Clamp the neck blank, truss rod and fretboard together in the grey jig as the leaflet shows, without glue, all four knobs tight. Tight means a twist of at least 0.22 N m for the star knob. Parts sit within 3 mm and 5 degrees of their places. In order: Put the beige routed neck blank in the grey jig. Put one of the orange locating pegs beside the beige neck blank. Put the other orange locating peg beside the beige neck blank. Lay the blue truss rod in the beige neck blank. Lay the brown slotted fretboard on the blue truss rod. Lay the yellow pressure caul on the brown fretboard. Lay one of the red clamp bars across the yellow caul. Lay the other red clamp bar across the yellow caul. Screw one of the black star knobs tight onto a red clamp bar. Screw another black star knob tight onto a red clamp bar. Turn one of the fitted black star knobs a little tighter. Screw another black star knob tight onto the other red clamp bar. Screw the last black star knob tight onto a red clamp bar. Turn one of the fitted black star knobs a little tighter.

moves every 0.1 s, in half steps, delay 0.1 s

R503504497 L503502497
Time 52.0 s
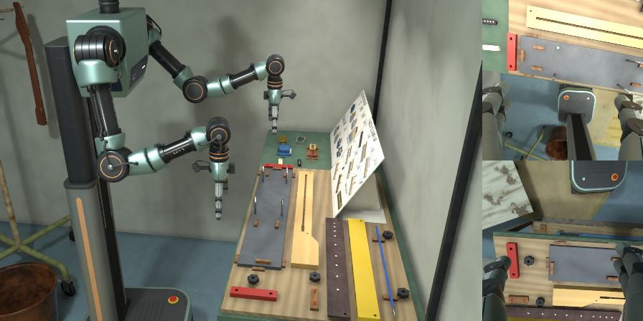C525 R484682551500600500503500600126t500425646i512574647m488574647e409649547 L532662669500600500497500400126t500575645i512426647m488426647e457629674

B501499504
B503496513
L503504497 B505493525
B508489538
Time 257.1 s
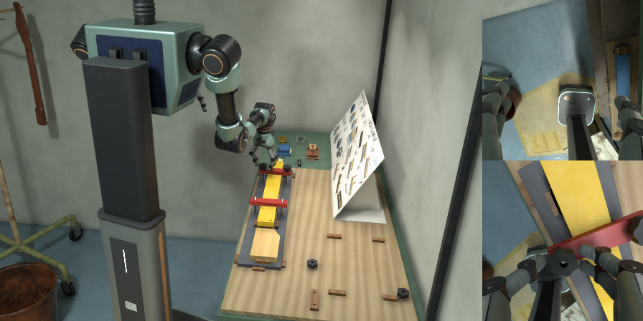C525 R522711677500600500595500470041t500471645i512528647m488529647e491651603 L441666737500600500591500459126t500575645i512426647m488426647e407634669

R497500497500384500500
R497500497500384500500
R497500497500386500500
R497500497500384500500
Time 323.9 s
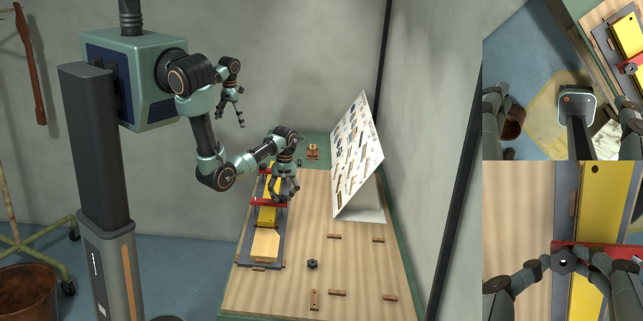C525 R537710608500600500401500516025t500478645i512520646m488520646e480659554 L487671706500600500570500428126t500575645i512426647m488426647e430639656

R496502498500616500500
R494500499500616500500
R494500499500618500500
R494502499500618500500
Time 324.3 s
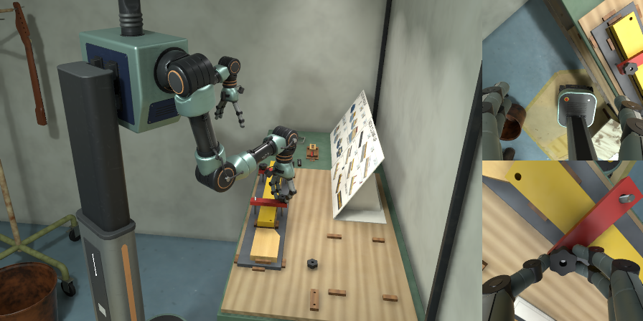C525 R537710608500600500446500584025t500478645i512520646m488520646e480659553 L487672706500600500570500428126t500575645i512426647m488426647e430639656

R494500499500618500500
R493500501500618500500
R494502502500616500500
R494500502500618500500
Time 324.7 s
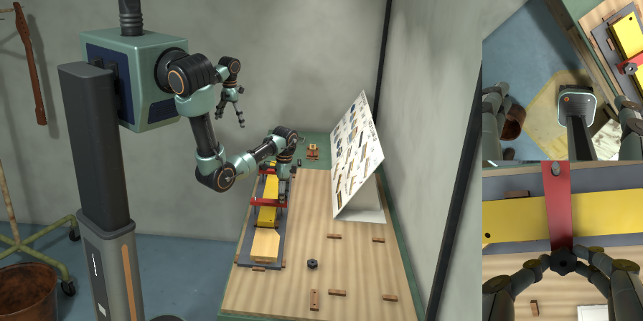C525 R537711608500600500538500592025t500478645i512520646m488520646e480659553 L488671706500600500570500428126t500575645i512426647m488426647e430639656

R494500502500616500500
R494502502500616500500 L496502501
R494500502499618498500
R495500504499620498500
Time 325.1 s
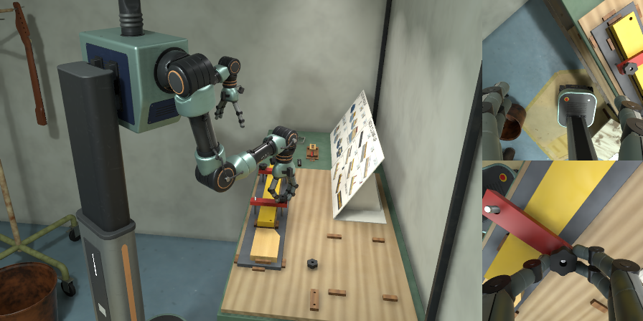C525 R537711608500600500590500543025t500478645i512520646m488520646e480659554 L487672706500600500570500428126t500575645i512426647m488426647e430639656

R495502504502618499500
R497500503502614499500
R497500503502618499500
R497502503500620500500
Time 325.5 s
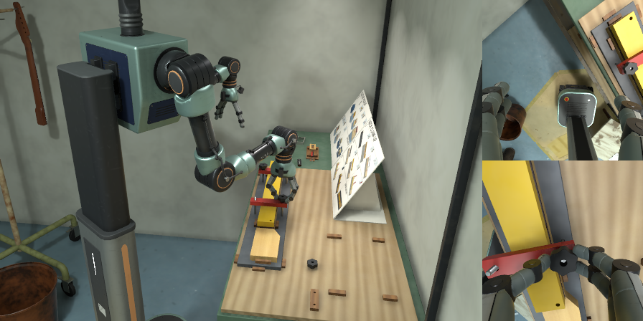C525 R537711608500600499591499459025t500478645i512520646m488520646e480659554 L487671706500600500570500428126t500575645i512426647m488426647e430639656

R497500503502616499500
R498500501502616499500
R498502501502618499500
R498502501500618500500
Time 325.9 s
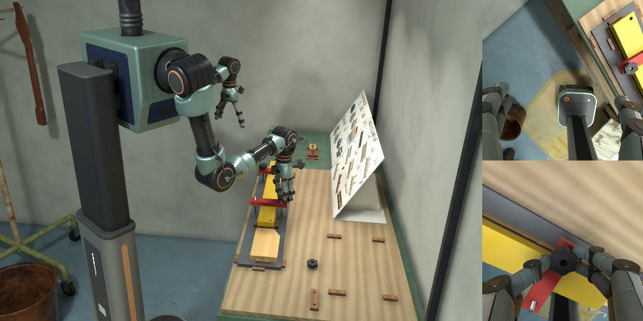C525 R537711609500600500519500402025t500478645i512520646m488520646e480659554 L487672706500600500570500428126t500575645i512426647m488426647e430639656

R498500501500616500500
R498500501500612500500
R498500501502576499500
hold
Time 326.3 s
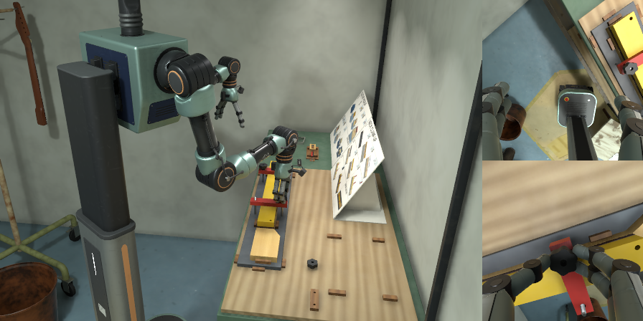C525 R537711609500600500452500412025t500478645i512521646m488520646e480659554 L487672706500600500570500428126t500575645i512426647m488426647e430639656

R497500500500506500500
hold
hold
R498496501t500516494i500487496m500487495
R498492501t500506498i500495498m500495498
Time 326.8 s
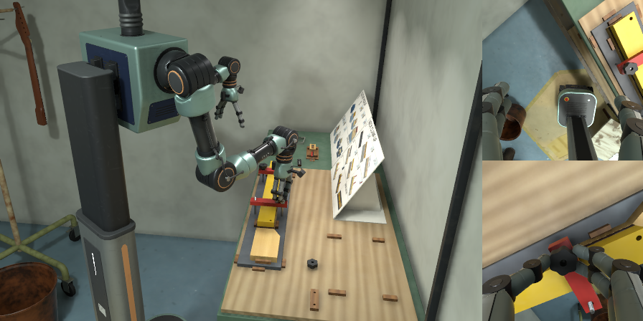C525 R537711609500600500447500415025t500478645i512520646m488520646e480659554 L487672706500600500570500428126t500575645i512426647m488426647e430639656

R498484501t500499500i500501500m500501500
R497472500t500498500i500502500m500502500
R497462500t500497500i500503500m500503500
R496464501t500496500i500503500m500503500
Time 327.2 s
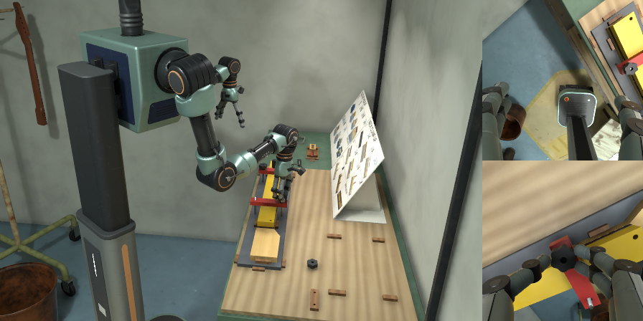C525 R537707609500600500447500415029t500476645i512523647m488522647e481659554 L487671706500600500570500428126t500575645i512426647m488426647e430639656

R497478500t500495500i500506500m500507500
Rt500496500
Ri500504500
hold
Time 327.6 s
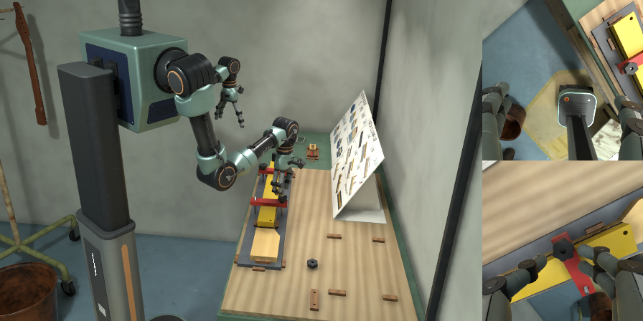C525 R537702609500600500447500415040t500471645i512528647m488529647e481659554 L487672706500600500570500428126t500575645i512426647m488426647e430639656

Rt500499500
hold
R496502501
hold
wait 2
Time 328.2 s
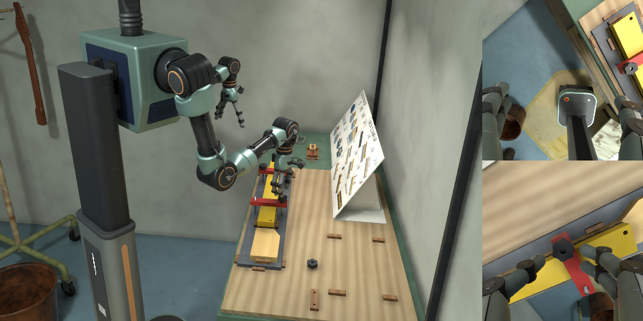C525 R537703609500600500447500415043t500470645i512529647m488530647e481659555 L487672706500600500570500428126t500575645i512426647m488426647e430639656

R502502477500482500500
R509502454500462500500
R517506425500436500500
R523512407500416500500
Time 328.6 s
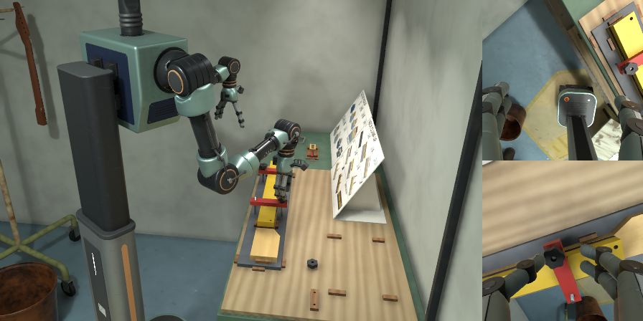C525 R539703602500600500463500407043t500470645i512529647m488530647e482659550 L487672706500600500570500428126t500575645i512426647m488426647e430639656

R525520400500400500500
R523526401500392500500
R521528411500390500500
R519530415500386500500
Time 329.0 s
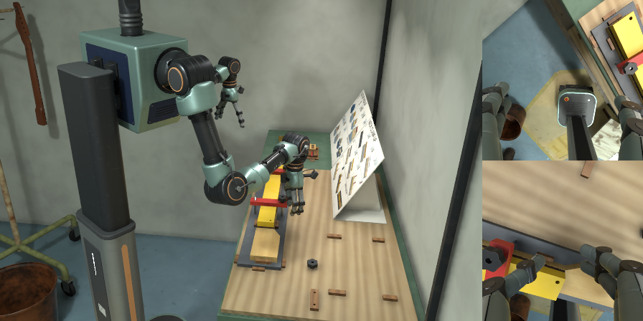C525 R545708579500600500544500410043t500470645i512529647m488530647e490656522 L487671706500600500570500428126t500575645i512426647m488426647e430639656

R519532418500386500500
R519532415500388500500
R521532411500390500500
R523532404500390500500
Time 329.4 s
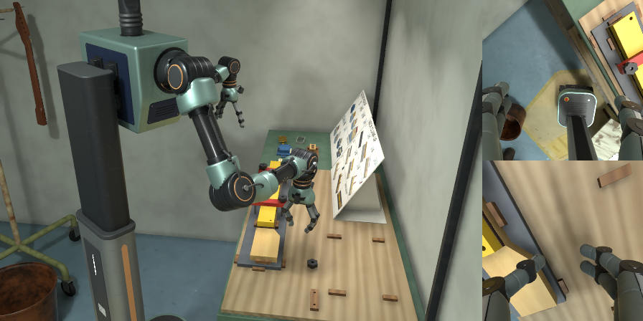C525 R549714564500600500592500461043t500470645i512529647m488530647e494650509 L487671706500600500570500428126t500575645i512426647m488426647e430639656

R525530403500398500500
R523528407500410500500
R518524421500428500500
R513518443500450500500
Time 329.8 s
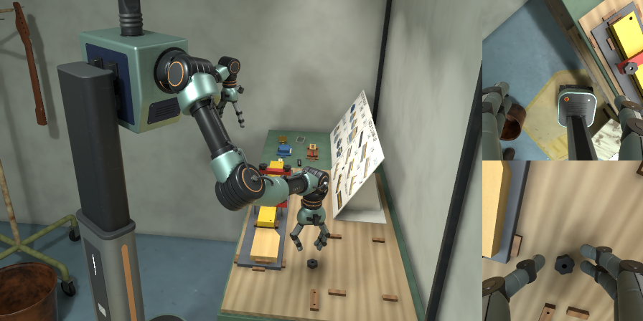C525 R554720544500600500595500530043t500470645i512529647m488530647e499638493 L487671706500600500570500428126t500575645i512426647m488426647e430639656

R506508469499474498500
hold
hold
R497502503
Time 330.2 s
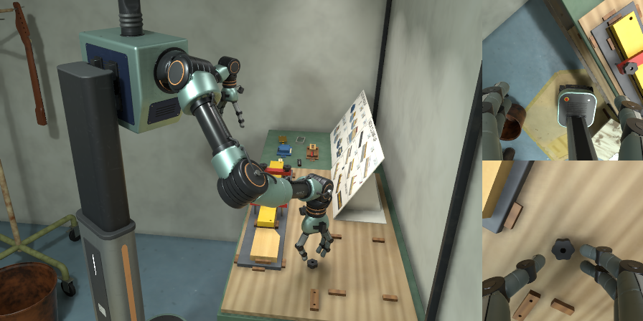C525 R556721538501600500589500546043t500470645i512529647m488530647e500634489 L487671706500600500570500428126t500575645i512426647m488426647e430639657

R498506501
R499522498500502500500
R499538498500504500500
R497542500
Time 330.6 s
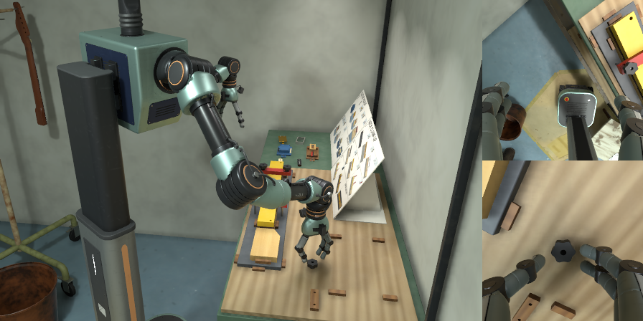C525 R556725538500600500590500544043t500470645i512529647m488530647e499637492 L487671706500600500570500428126t500575645i512426647m488426647e430639657

R498534501
R498518501
hold
hold
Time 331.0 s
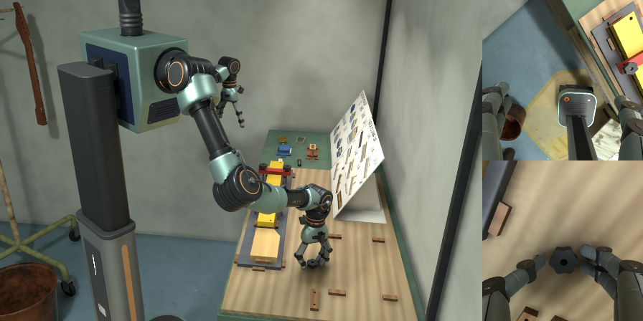C525 R556730538500600500590500544043t500470645i512529647m488530647e497640494 L487671706500600500570500428126t500575645i512426647m488426647e430639656

hold
hold
hold
R500500500
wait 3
Rt500504500i500495500m500495500
hold
Rt500504500i500495500m500495500
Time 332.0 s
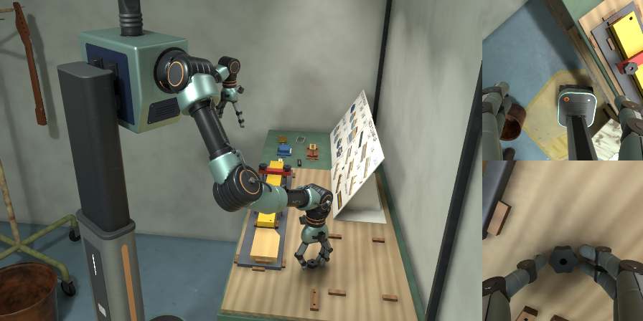C525 R556730538500600500590500544037t500472645i512526647m488527647e497640494 L487671706500600500570500428126t500575645i512426647m488426647e430639656

Rt500504500i500495500m500495500
Rt500504500i500495500m500495500
Rt500504500i500495500m500495500
Rt500499500i500499500m500495500
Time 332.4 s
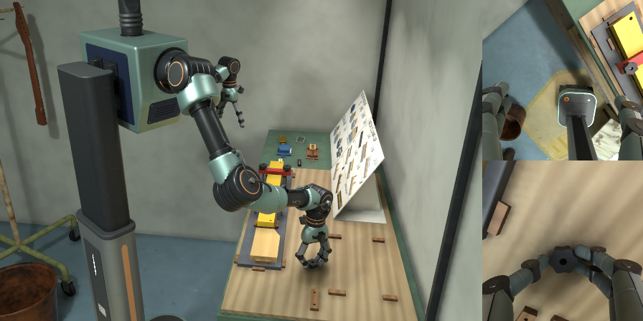C525 R556730538500600500590500544029t500475645i512522647m488522647e497640494 L487671706500600500570500428126t500575645i512426647m488426647e430639656

Rt500503499i500497499m500498499
Rt500509497i500492497m500494497
Rt500516495i500489496m500491496
R498494501t500512496i500491497m500493498
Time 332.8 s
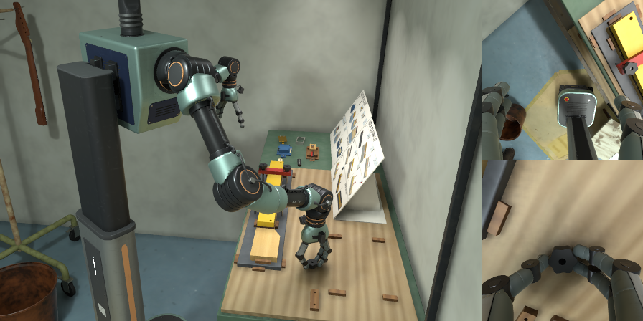C525 R556730538500600500590500544027t500476645i512521647m488520646e497640494 L487671706500600500570500428126t500575645i512426647m488426647e430639656

R498482501t500511497
R498470501
R497464503
R497470500
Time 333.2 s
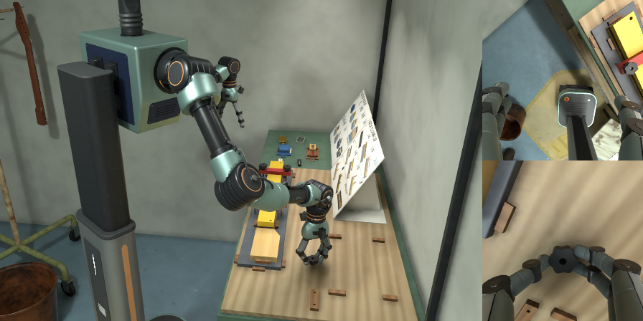C525 R556724538501600500590500544027t500477645i512521646m488520646e499636491 L487671706500600500570500428126t500575645i512426647m488426647e430639657

hold
R497498500
hold
hold
R498486504500478500500
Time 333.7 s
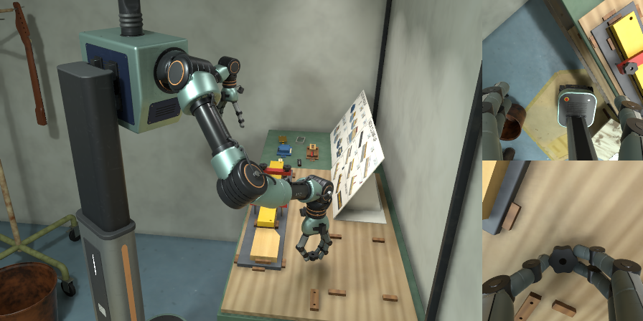C525 R556722538500600500590500544027t500477645i512521646m488520646e500635490 L487671706500600500570500428126t500575645i512426647m488426647e430639657

R498470507500452500500
R498450510500424500500
R497438513500404500500
R497434513498396501500t500511496i500490497m500493498
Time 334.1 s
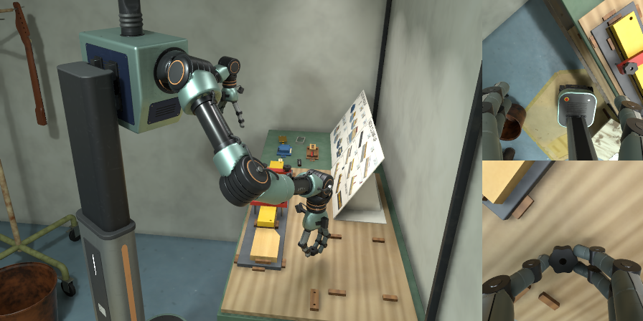C525 R556714539501600500565500576027t500477645i512521646m488520646e504627485 L487671706500600500570500428126t500575645i512426647m488426647e430639657

R497434513498398501500t500513496i500489497m500491498
R498446510498416501500t500515495i500488496m500490497
R498462510500438500500i500487496
R498482507501468502500t500513496i500489497m500492498
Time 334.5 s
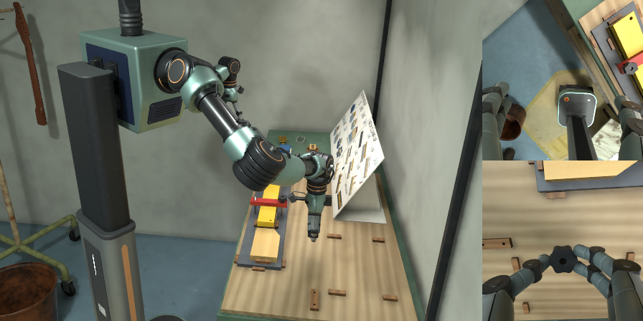C525 R556703541501600499509501600026t500477645i512521647m488519646e511617482 L487671706500600500570500428126t500575645i512426647m488426647e430639657

Rt500510497i500490497m500494498
R498500501
Rm500493498
B500501501
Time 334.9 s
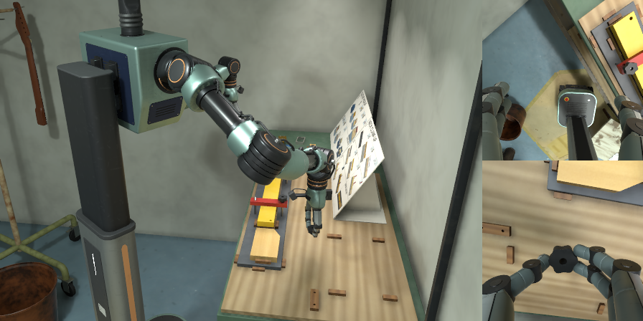C525 R556700542500600500495500600026t500477645i512521647m488520646e513613482 L487671706500600500570500428126t500575645i512426647m488426647e430639657

B497506509
B493516524
B487527541
B482537554
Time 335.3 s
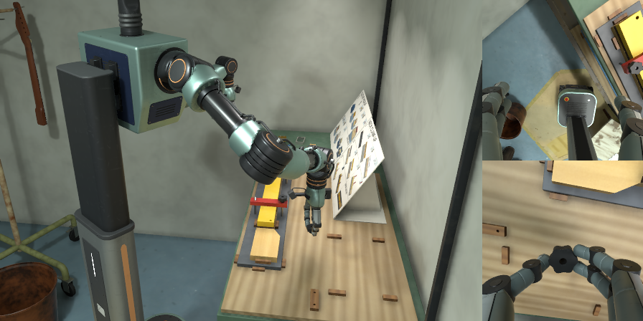C525 R554701549499600500490500600026t500477645i512521647m488520646e512613491 L478671710499600501573501431126t500575645i512426647m488426647e418639660

B478543563
B477547570
B476546571
B478542565
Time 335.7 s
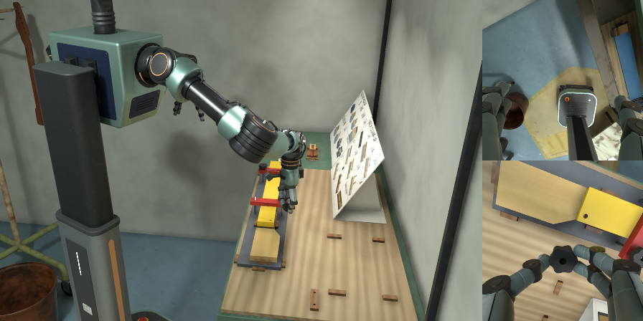C525 R536700580500600500474500597026t500477645i512521647m488520646e507613511 L435672726500600500583500444126t500575645i512426647m488426647e391639664

B481536556
B486527543
B492516526
hold
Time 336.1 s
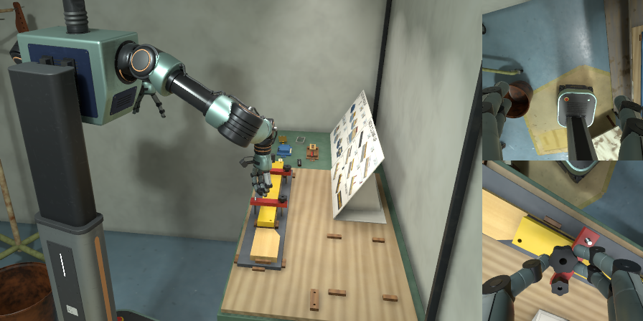C525 R516700604501600499459501591026t500477645i512521647m488520646e499613532 L392672732501600500591499459126t500575645i512426647m488426647e359639664

hold
hold
hold
hold
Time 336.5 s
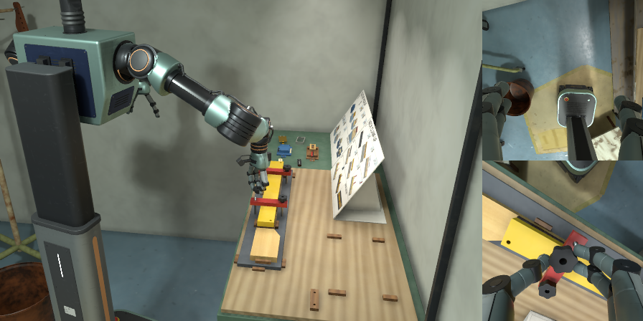C525 R516701607500600500457500590026t500477645i512521647m488520646e498613535 L390672732500600500592500460126t500575645i512426647m488426647e356639664

hold
hold
hold
hold
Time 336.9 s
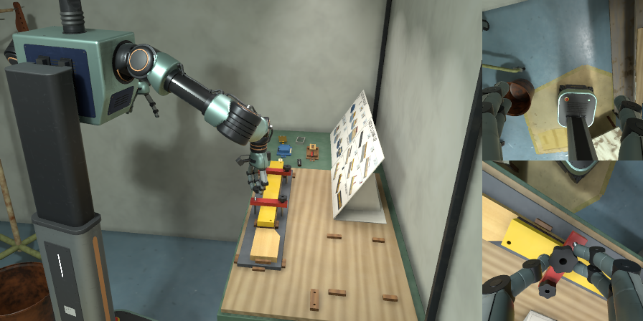C525 R515700607500600500457500590026t500477645i512521647m488520646e499613535 L388672732500600500592500460126t500575645i512426647m488426647e356639664

hold
R496500501500480500500
R493500503500456500500
R492502506500432500500
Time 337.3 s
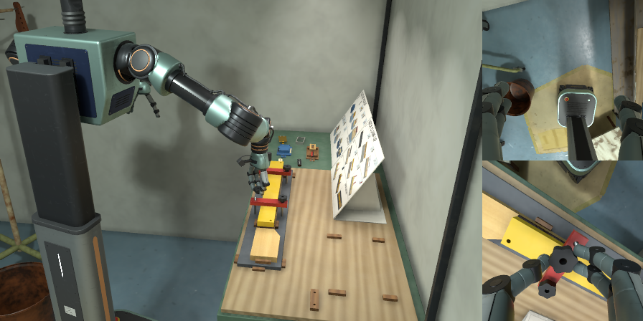C525 R515701607500600500449500586026t500477645i512521647m488520646e498614535 L389671732500600500592500460126t500575645i512426647m488426647e356639664

R493502508500412500500
R496504508500402500500t500512496i500489497m500492498
R495504507500398500500t500514495i500488496m500491497
R495504507500394500500t500515495i500487496m500490497
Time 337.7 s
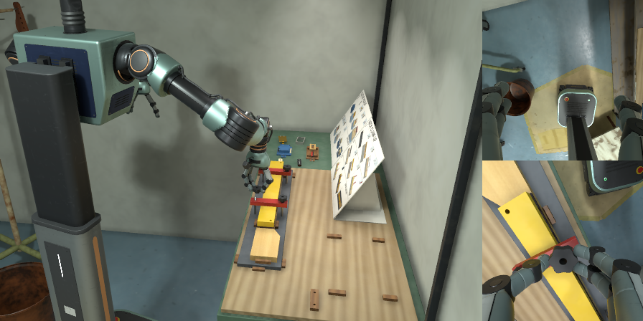C525 R514701609500600500407500537026t500477645i512521647m488520646e496619536 L389672732500600500592500460126t500575645i512426647m488426647e356639664

R494502505502396499500
R495502507502396499500
R493502508500396500500
R493506508500400500500
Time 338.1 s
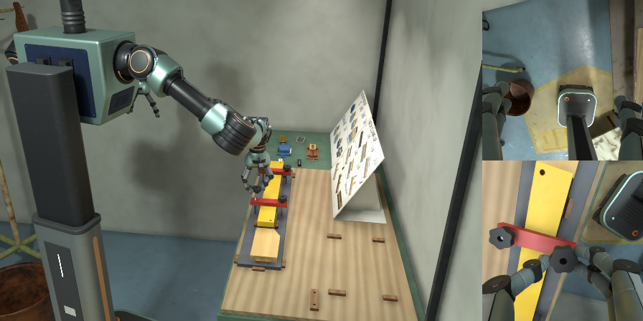C525 R514701610500600500404500472026t500477645i512521647m488520646e495621536 L389672732500600500592500460126t500575645i512426647m488426647e356639664

R493510508500404500500
R495516507502422499500
R494520505500444500500
R496514501499472498500
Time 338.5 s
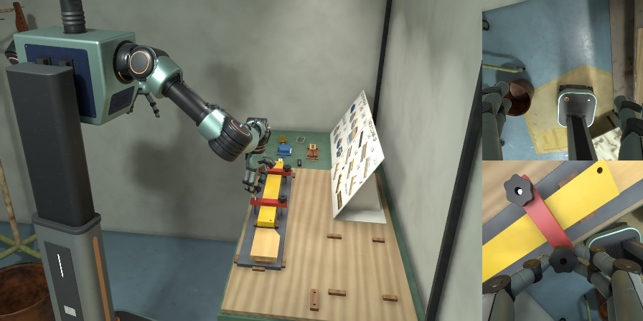C525 R513704612500600500445500416026t500477645i512521647m488520646e491628538 L389672732500600500592500460126t500575645i512426647m488426647e356639664

Rt500512495i500488496m500492497
R497500500502498499500t500510497i500490497m500493498
hold
R497500497500500500500
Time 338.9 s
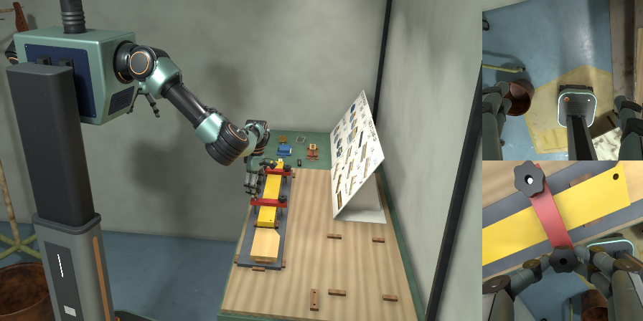C525 R513705612500600500452500412026t500477645i512521647m488520646e490629538 L389672732500600500592500460126t500575645i512426647m488426647e356639664

hold
R496506498500500500500
R494510499
hold
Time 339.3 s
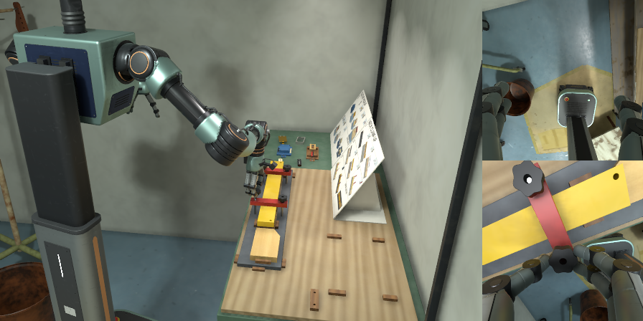C525 R513706612500600500453500412026t500477645i512521647m488520646e490629538 L389672732500600500592500460126t500575645i512426647m488426647e356639664

hold
hold
R499506498500498500500
R499514498
R497516500
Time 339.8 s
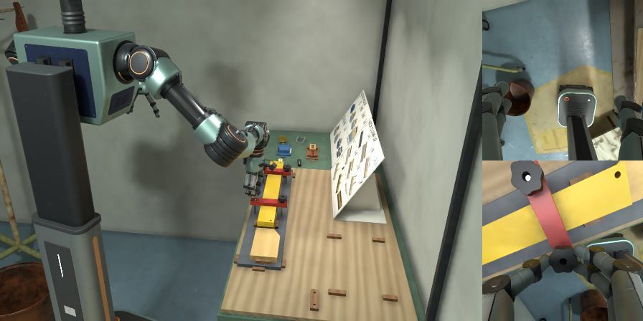C525 R512707612500600500453500411026t500477645i512521647m488520646e488631539 L389672732500600500592500460126t500575645i512426647m488426647e356639664

R497514500
hold
R499504498
Rt500512496
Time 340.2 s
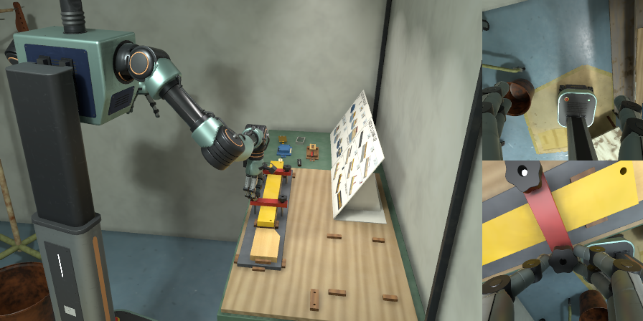C525 R512709612500600500453500411026t500477645i512521647m488520646e487633539 L389672732500600500592500460126t500575645i512426647m488426647e356639664

Rt500511496i500491497m500494498
R499502498500506500500t500514495i500488496m500491497
R500502497500546500500t500519493i500484495m500487496
R500502497500588500500t500520492i500483494m500486495
R500502497500610500500t500521492i500482494m500485495
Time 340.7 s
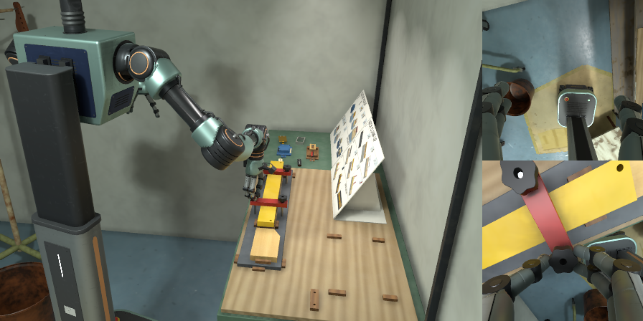C525 R512709613500600500436500423026t500477645i512521646m488519646e487633539 L389672732500600500592500460126t500575645i512426647m488426647e356639664

R500502497500616500500
R499502496500614500500
R499502496500616500500
R499502496500616500500
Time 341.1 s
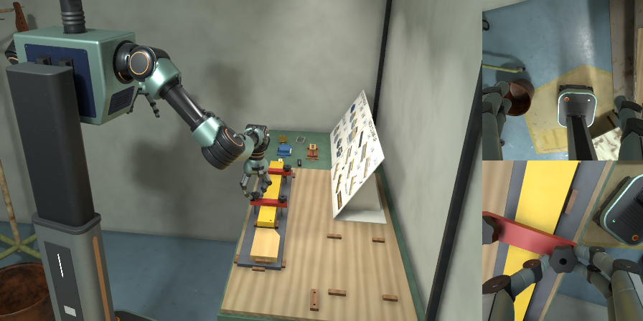C525 R513709613500600500401500484025t500478645i512521646m488519646e487632539 L389672732500600500592500460126t500575645i512426647m488426647e356639664

R498502494500614500500
R498502494500616500500
R498502494500616500500
R496502495500614500500
